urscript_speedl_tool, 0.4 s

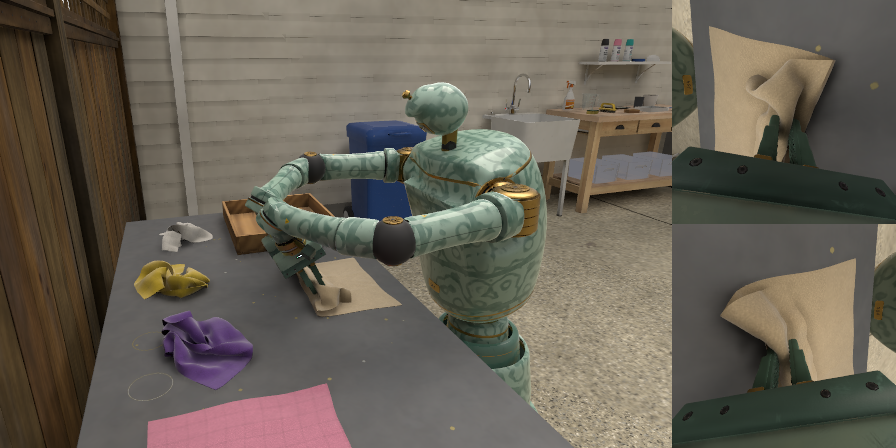R -90 527 1154, 43 89 13, 84 -45 29, 14. L -47 527 1040, 42 90 14, -85 44 -29, 14. Base. Camera 563, 0 33 94, 100 0 0

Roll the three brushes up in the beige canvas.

speedl(in_tool([-0.002, -0.002, 0.011, 0.33, 0.02, 0.00]), a=5) # right
rq_move(228) # right
speedl(in_tool([-0.001, 0.004, 0.010, -0.32, -0.01, 0.01]), a=5) # left
rq_move(229) # left
set_base([0.000, 0.000, 0.000])
